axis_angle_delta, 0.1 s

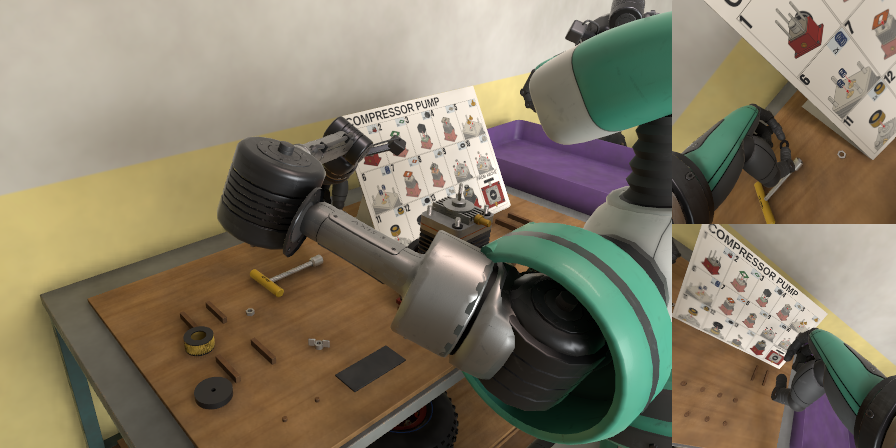R 416 -343 284, 0 1 -100, 100 -9 0, 12, tips 17 28 107, 18 66 108, 6 43 74, -10 41 66, -21 38 59. L 614 24 104, 3 0 -100, -96 29 -3, 5, tips 18 -33 106, 18 -60 108, 6 -45 62, -10 -43 56, -22 -42 51. Base. Camera -122 619 578, 68 -57 -46, -64 -77 1

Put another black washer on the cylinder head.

right position: 0.0 0.0 0.0; gripper: 1.2; thumb: -0.1 0.0 0.0; index: 0.0 0.0 0.0; middle: 0.0 0.0 0.0; ring: 0.0 0.0 -0.1; little: 0.0 0.0 0.0
left position: -4.9 -0.9 2.8; rotation: 0.17 0.48 0.86 1.1; gripper: 0.0; thumb: 0.0 -0.4 -0.2; index: 0.1 0.4 -0.2; middle: 0.0 0.0 0.0; ring: 0.0 0.0 0.0; little: 0.1 0.1 0.1
base: 0.0 0.0 0.0
